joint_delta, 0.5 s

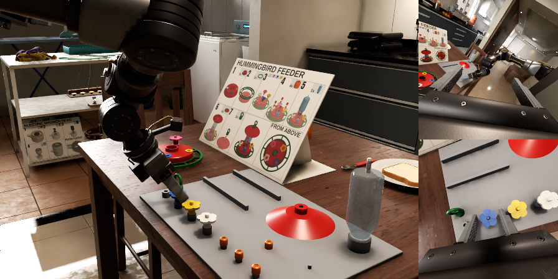R joints 74 44 -110 111 -61 -54 -6, 516 -341 47, 50 -21 -84, -39 -92 0, 46. L joints 37 38 -13 129 -58 14 -82, 443 97 411, 11 -99 -7, -92 -13 36, 110. Torso joints 762. Base. Camera -30 -921 422, 71 63 -31, 67 -75 0

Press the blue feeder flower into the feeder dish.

R500503501502503502498455
